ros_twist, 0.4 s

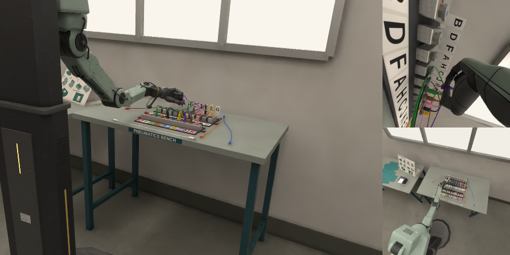R 875 -179 957, 10 -94 -32, 99 7 9, 0, tips 22 42 127, 27 67 130, 8 54 76, -13 51 67. Base. Camera -872 -837 1400, 90 31 -31, 34 -94 7

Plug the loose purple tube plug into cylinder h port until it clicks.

twist: {linear: {x: 0.002, y: 0.000, z: -0.005}, angular: {x: 0.00, y: 0.00, z: 0.00}}
gripper: {position: 0.000}
thumb: {thumb_x: 0.000, thumb_y: 0.000, thumb_z: 0.000}
index: {index_x: 0.000, index_y: 0.000, index_z: 0.000}
middle: {middle_x: 0.000, middle_y: 0.000, middle_z: 0.000}
ring: {ring_x: 0.000, ring_y: 0.000, ring_z: 0.000}
cmd_vel: {linear: {x: 0.000, y: 0.000}, angular: {z: 0.000}}
